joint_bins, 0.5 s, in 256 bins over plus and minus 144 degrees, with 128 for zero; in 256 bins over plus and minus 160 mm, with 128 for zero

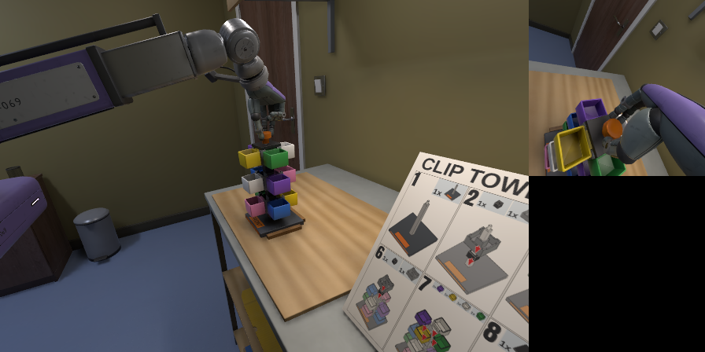R joints 7 101 113 28 -77 -51, 700 17 271, 0 -1 -100, 72 69 0, 30, tips 15 25 122, 24 69 123, 6 70 123, -8 31 77, -18 31 69. Torso joints 702. Base. Camera 451 -603 395, 33 88 -34, 92 -39 -10

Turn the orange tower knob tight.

129 128 144 131 123 119 29 128 133 126 127 127 128 128 126 127 128 127 125 128 128 125 128 128 128 128
